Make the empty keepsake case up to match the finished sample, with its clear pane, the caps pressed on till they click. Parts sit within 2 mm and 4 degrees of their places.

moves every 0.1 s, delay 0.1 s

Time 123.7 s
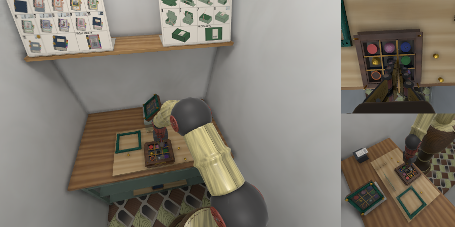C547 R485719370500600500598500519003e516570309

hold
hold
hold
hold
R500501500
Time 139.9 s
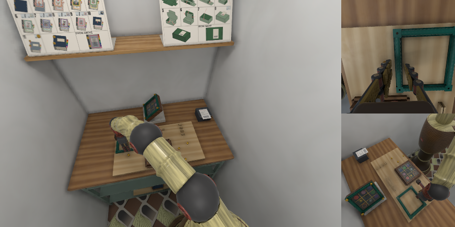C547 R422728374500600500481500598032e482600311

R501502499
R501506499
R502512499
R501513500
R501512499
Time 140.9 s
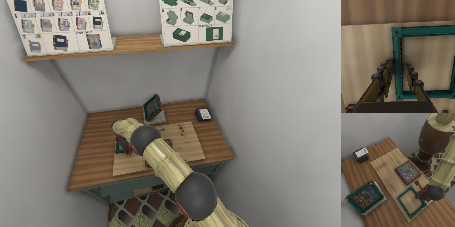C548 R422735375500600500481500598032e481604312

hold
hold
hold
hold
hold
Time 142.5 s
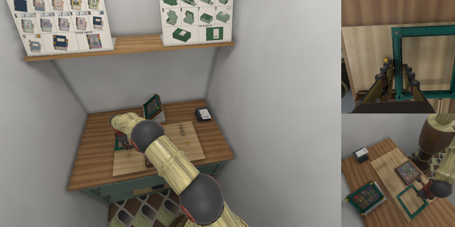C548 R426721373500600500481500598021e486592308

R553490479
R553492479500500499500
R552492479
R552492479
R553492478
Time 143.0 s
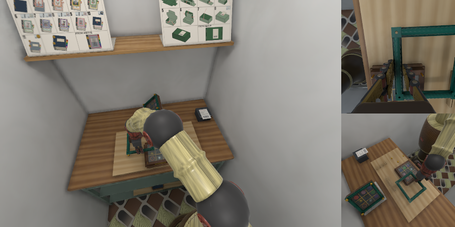C547 R451718363499600500481500598021e499575303

R553492478
R552492479
R548497480
R542503483
R526510489
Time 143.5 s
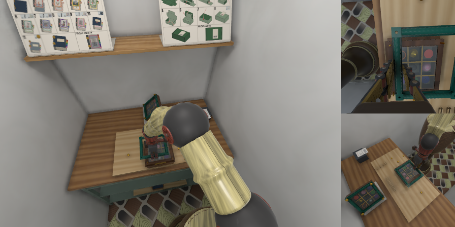C547 R476715353499600500481500598021e512564298

R511513495
R501510499
hold
hold
hold
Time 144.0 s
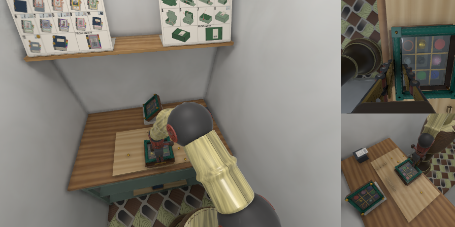C547 R483721350500600499481501598021e514565299

R501497498501500500500
hold
hold
hold
R501500499
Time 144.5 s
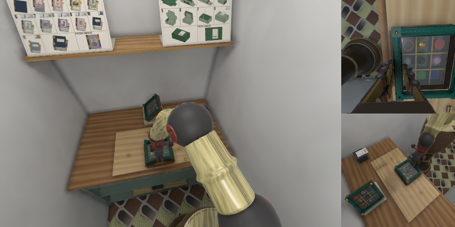C547 R483720350500600500481500598021e513565299

R501503498
R501505498
R501505499500500500500
R501504499
R501504499
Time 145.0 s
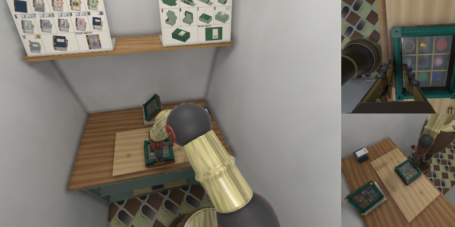C547 R483723350501600500481500598021e513567300

hold
hold
Re496499510
hold
hold
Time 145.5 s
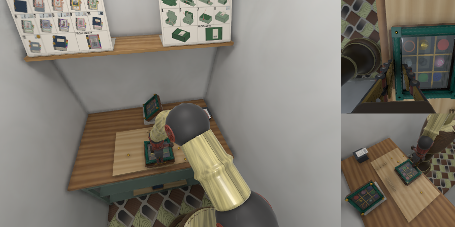C547 R483724350501600500481500598021e512567301

R501498499
R501500498
R501502499
R501505499
R501506499
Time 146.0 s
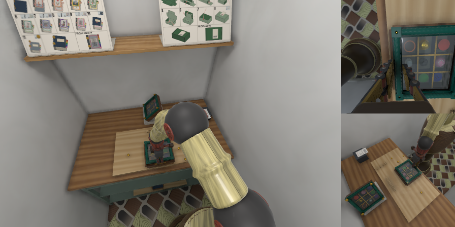C547 R483725350501600500481500598021e512568302

R501505499
hold
R501499499500500500510
R501499499500500500508
hold
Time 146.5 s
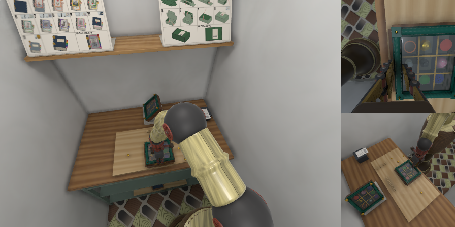C547 R483727350501600500481500598021e511569303

hold
hold
hold
hold
hold
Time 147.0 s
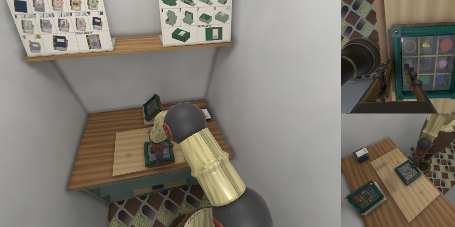C547 R483727350501600500481500598029e511569303

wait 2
R501490498
R503481499
R516477501
R533481503
R549490506
R557498508
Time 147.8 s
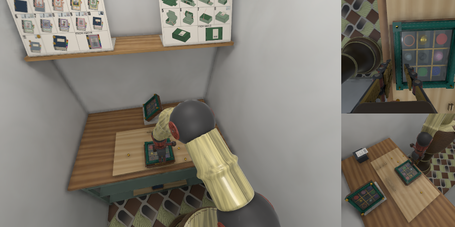C547 R489720351500600500481500598030e517564301

R561504508500500500500
R561505508
R560505507
R556506506
R540510504
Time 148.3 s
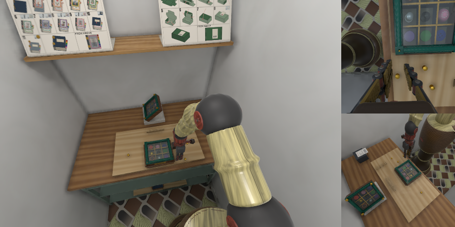C547 R517722355499600500481500598030e532563304

R522513502
R507510500
hold
hold
hold
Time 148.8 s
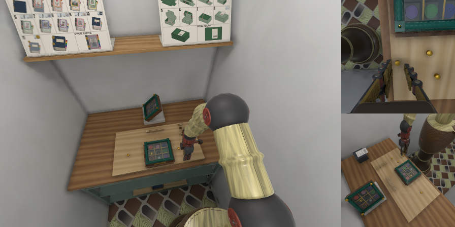C548 R528727357500600500481500598030e537566308

R502499498
R501502498
R501506498
R500511498
R501514498
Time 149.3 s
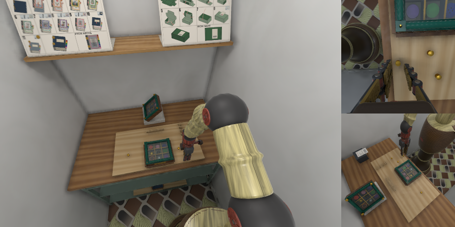C547 R528728357500600500481500598030e536566309

R501514498
R501511499
R501506498
hold
R501499499
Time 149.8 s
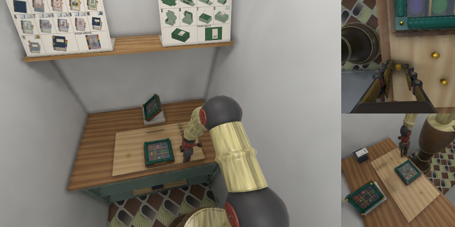C547 R528735356500600500481500598030e536571312

hold
R500499499500500501470
hold
hold
hold
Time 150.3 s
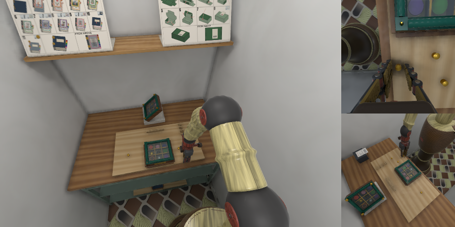C547 R528735356500600500481500598029e536571312

hold
R501498499
hold
hold
hold
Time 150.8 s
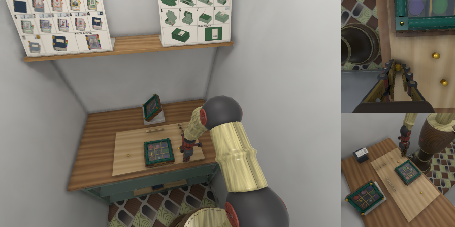C547 R528735356500600500481500598014e536571312

hold
hold
hold
R501492499
R499485499
R490476498
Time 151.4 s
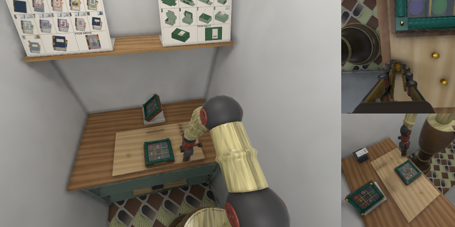C548 R528733356500600500481500598014e536571312

R479471496
R466470497
R459473496
R457477495500500500500
R461480496
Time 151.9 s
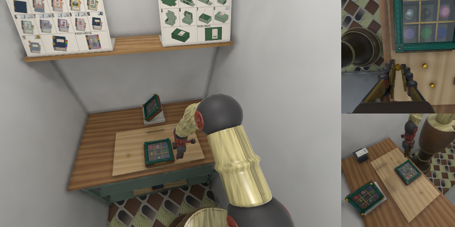C547 R513721355500600500481500598014e530563304

R473491496
R486502497
R497506498
Re495503510
R501499499
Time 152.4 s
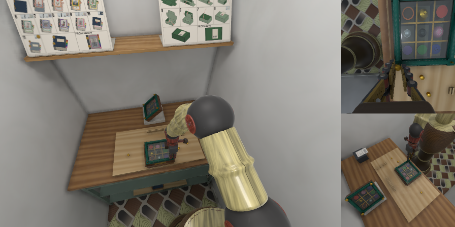C547 R504719354500600500481500598014e525562301

hold
hold
hold
R501502499
R501507499
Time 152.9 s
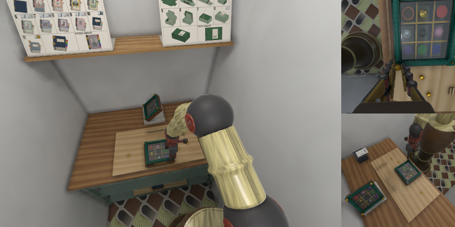C547 R504719354500600500481500598014e525561302

R502510499
R501510499
R501508499
R501507499
R501506498
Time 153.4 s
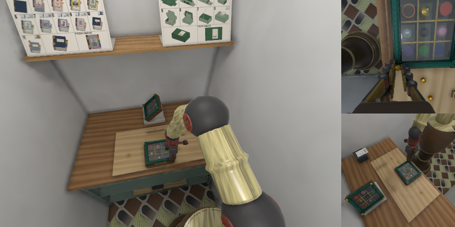C547 R504723354500600500481500598014e524564305

hold
R501506498499500499500
hold
hold
R502502498
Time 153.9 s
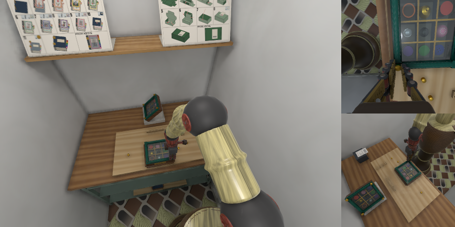C547 R503724355501600500481500598014e523565306

R502500498
R502497498
R501495498
R501494498
hold
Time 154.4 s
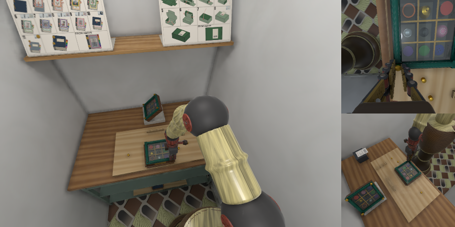C548 R504723354501600500481500598013e524564304

hold
hold
hold
R501499499
R501500499500500501511
R501500499
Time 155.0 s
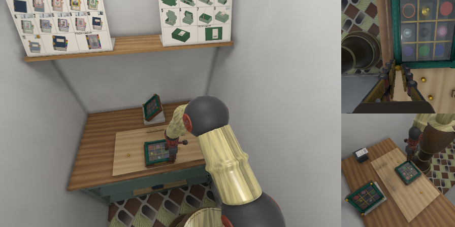C547 R504723354501600500481500598013e523564304

R501498499500500500500
hold
hold
hold
R501499499
hold
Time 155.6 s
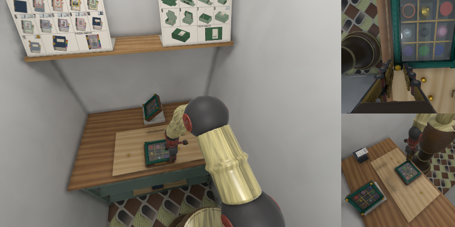C547 R504723354500600500481500598025e523564304

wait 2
R501492499500500500505
R502486501
R507484512
R514490523
R521499535
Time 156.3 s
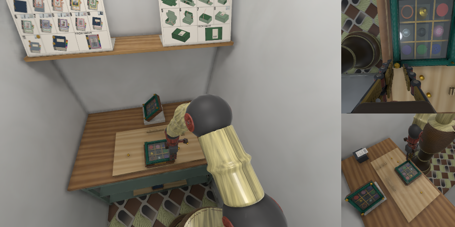C547 R505720356500600500481500598025e525562303

R524507541
R524511542
R522512538
R515512524
R508512511
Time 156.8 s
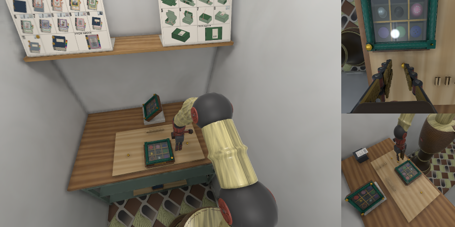C548 R515723375500600499481501598030e530570314

R502508501
hold
hold
hold
hold
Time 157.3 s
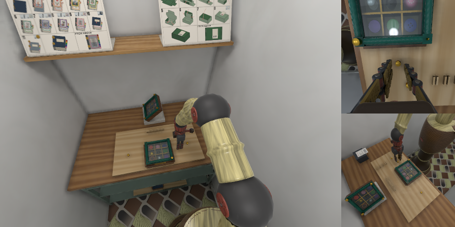C548 R517727378501600500481500598030e531574317

R501503499
R501508499501500501500
R501513498
R501515498
R501513499
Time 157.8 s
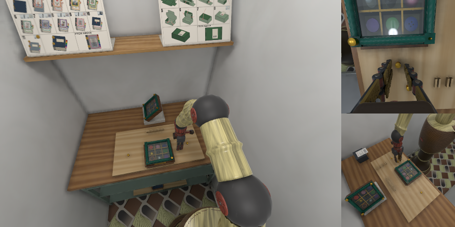C548 R517731378500600500481500598030e531576319

R501508499
R501503499
hold
hold
R501498499500500500470
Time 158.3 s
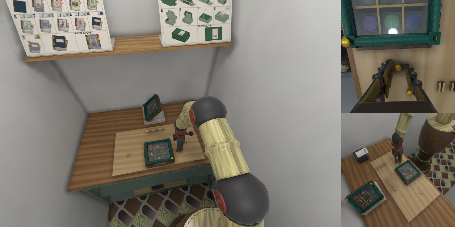C548 R517735378500600500481500598030e530579320

hold
hold
hold
hold
hold
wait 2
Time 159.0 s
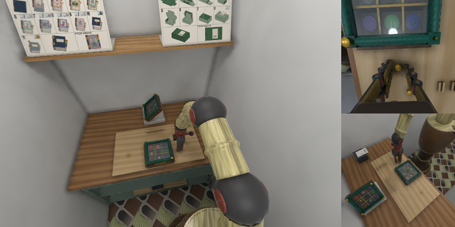C548 R517735378500600500481500598027e530579320

hold
hold
hold
hold
hold
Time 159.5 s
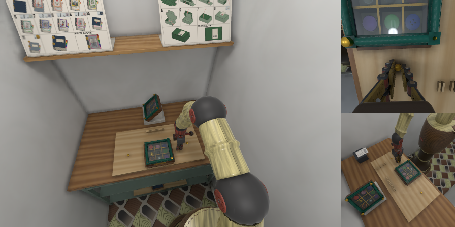C548 R517735378500600500481500598014e530579320

hold
R501492499
R499484500
R491475505
R482471510
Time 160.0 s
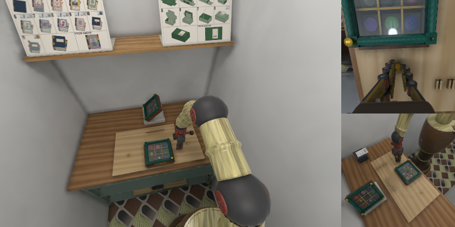C548 R516731378500600500481499598013e531577319

R472470518
R466472523
R464476523
R467479521
R478491514
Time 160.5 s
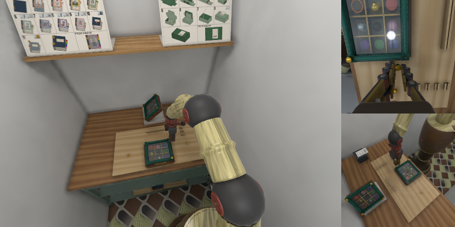C548 R501718388500600500481500598013e525574318

R489501507
R497505501
hold
hold
hold
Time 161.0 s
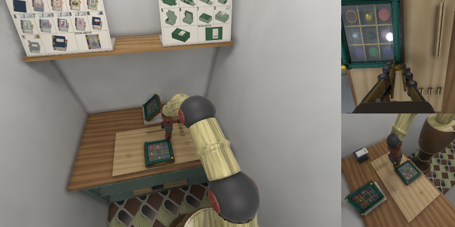C548 R497718391500600500481500598013e522577319

hold
R502502499
R502505500
R502507499
R501507499
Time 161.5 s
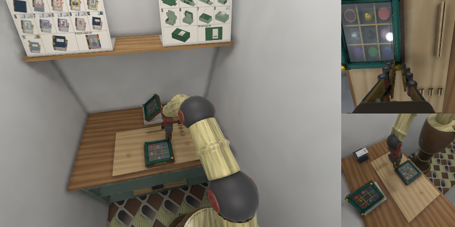C548 R497720392500600500481500598013e522578320

R501507498
R501506498
R501505499
R501506499
hold
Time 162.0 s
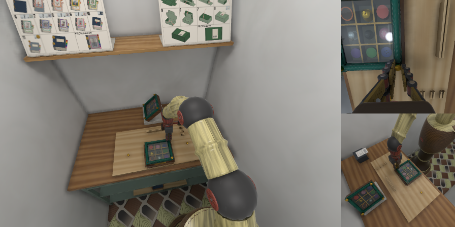C547 R497723392500600500481500598013e521580321

hold
hold
R502503499
R502500499
R502497499
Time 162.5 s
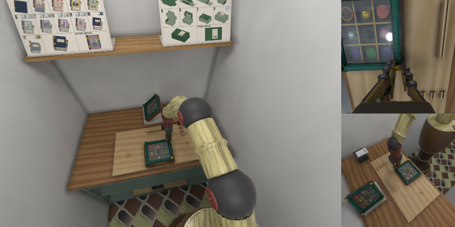C547 R497723392500600500481500598013e521581322

R502495499
hold
hold
R501493499
hold
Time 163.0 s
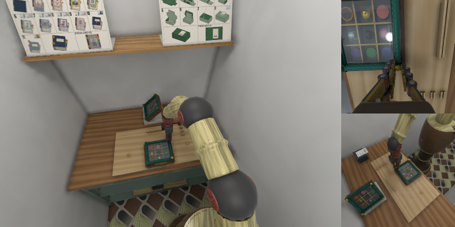C548 R497723391500600500481500598013e522580320

R501493499
hold
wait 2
R502497500
R502499500
R502500499
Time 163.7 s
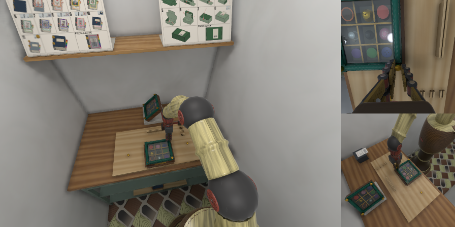C548 R497722391500600500481500598013e522579320

R502501499500500500511
hold
hold
hold
hold
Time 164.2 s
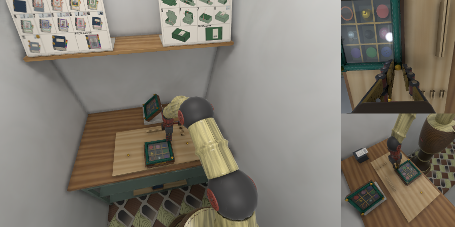C548 R497723391500600500481500598024e522580321

hold
hold
hold
R501492499500500500505
R503486499
R514483498
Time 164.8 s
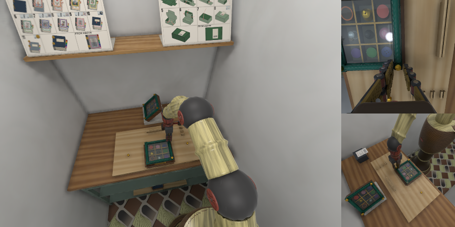C548 R497723391500600500481500598024e522579320

R528487497
R542495496
R549503496
R552508495
R551508496
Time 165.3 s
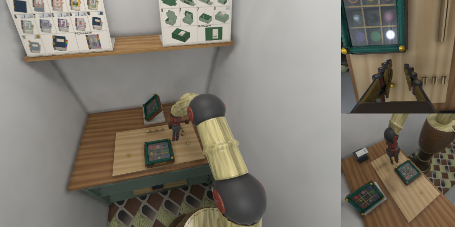C547 R511719391499600500481500598029e530575319

R549507496
R544509496
R530511496
R515512498
R505508499
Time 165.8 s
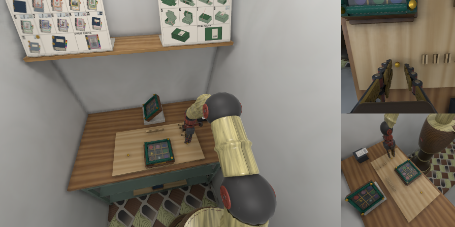C548 R533725389499600500481500598029e541576321

R501502499
hold
hold
hold
R501503499
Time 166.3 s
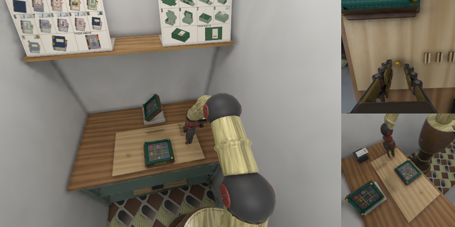C548 R534727389500600500481500598029e541577322

R501508498
R500513498
R500514498
R500513498
R501508498
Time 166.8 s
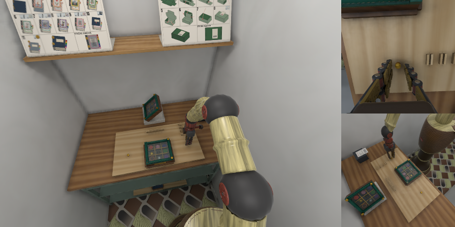C548 R534732389500600500481500598029e541581324

R501503499
hold
hold
R501498500500500500470
hold
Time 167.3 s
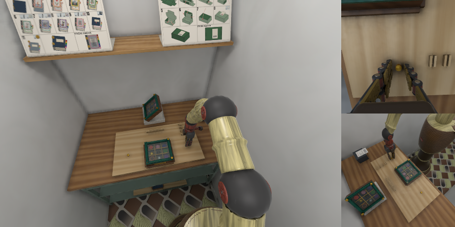C548 R534735389500600500481500598029e541582325

R501498499
hold
hold
hold
hold
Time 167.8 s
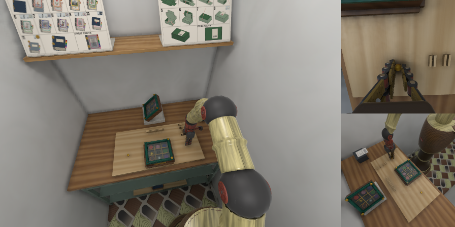C548 R534735389500600500481500598014e541582325

hold
hold
hold
R501491499
R499482499
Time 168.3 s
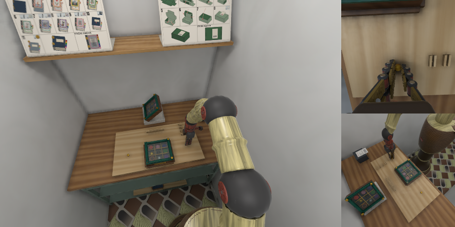C548 R534735389500600500481500598013e541582325

R493470499
R484464497
R468470496
R454482496
R446491496
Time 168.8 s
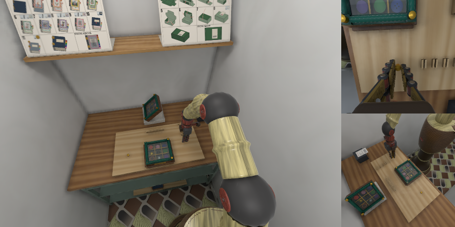C547 R525722388500600500481500598013e537574320

R445492496
R446491495
R447491494
R447490494
R447491494
